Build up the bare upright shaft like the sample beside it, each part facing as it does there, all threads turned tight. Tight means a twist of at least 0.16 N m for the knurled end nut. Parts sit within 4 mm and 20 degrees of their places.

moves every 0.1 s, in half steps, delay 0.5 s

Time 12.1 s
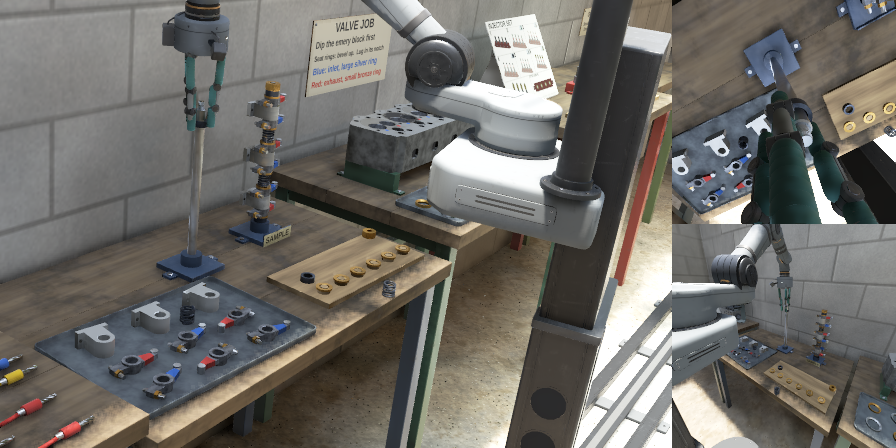C522 R448625672504599511533488594035e499529650

R500570498511500495500
R500578498504500498500
R500588500
R500594500
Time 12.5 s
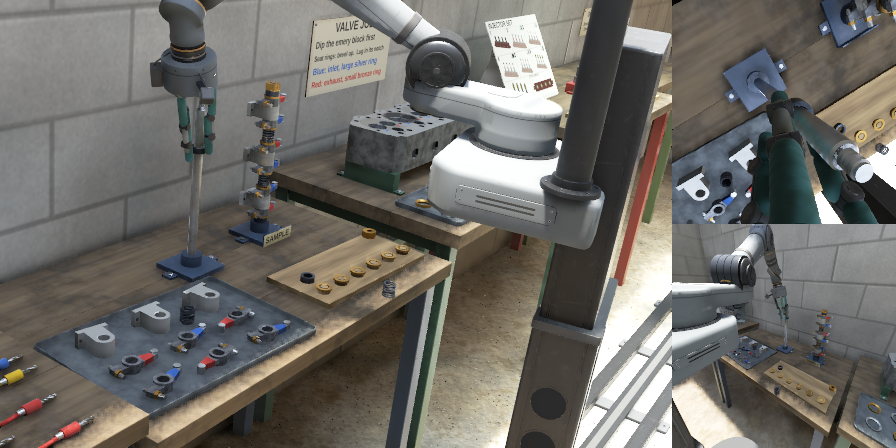C522 R448639671510595531532468589036e490538642

R500596500
R500596500
R500594500
R500588500
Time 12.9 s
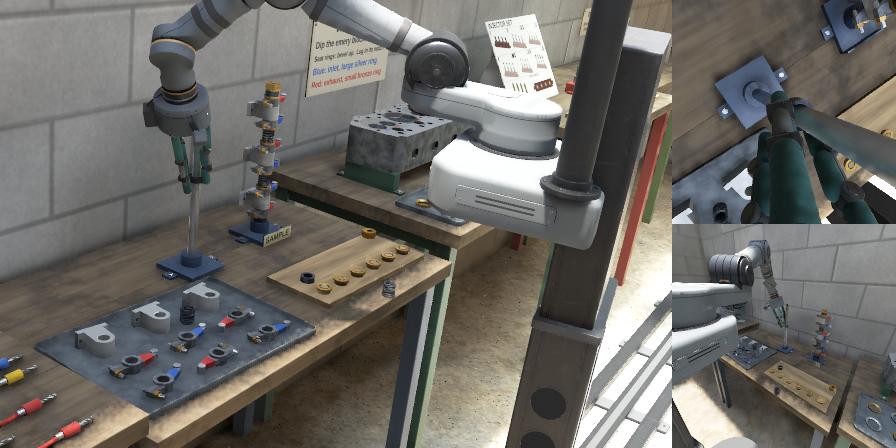C522 R448654671512593536531462587035e486547640

R500580500
R500560500
R500536500
R500514502
